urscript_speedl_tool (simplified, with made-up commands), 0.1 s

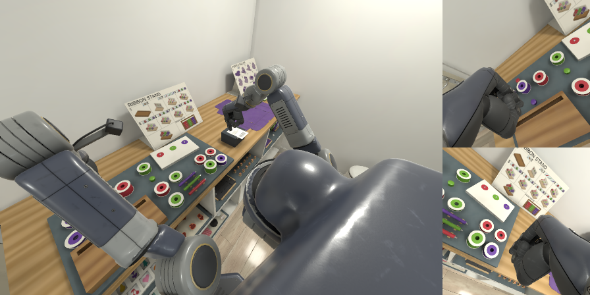R 40 347 488, 0 100 -1, -76 0 65, 0, tips 21 44 80, 17 48 125, 6 43 75, -10 40 66, -22 38 60. L -325 332 223, 0 100 -1, 76 0 -65, 0, tips 21 -44 80, 18 -47 124, 6 -44 74, -10 -40 66, -22 -39 60. Base. Head -49 43. Camera 632, 0 68 73, 100 0 0

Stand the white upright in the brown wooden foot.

right: speedl(in_tool([0.001, -0.004, -0.002, 0.00, 0.00, 0.00]), a=5)
right: rq_move(255)
right: set_thumb([0.000, 0.000, 0.000])
right: set_index([0.000, 0.000, 0.000])
right: set_middle([0.000, 0.000, 0.000])
right: set_ring([0.000, 0.000, 0.000])
right: set_little([0.000, 0.000, 0.000])
left: speedl(in_tool([0.000, 0.004, -0.002, 0.00, 0.00, 0.00]), a=5)
left: rq_move(255)
left: set_thumb([0.000, 0.000, 0.000])
left: set_index([0.000, 0.000, 0.000])
left: set_middle([0.000, 0.000, 0.000])
left: set_ring([0.000, 0.000, 0.000])
left: set_little([0.000, 0.000, 0.000])
set_base([0.081, -0.173, -0.49])
set_head([0.00, 0.00])
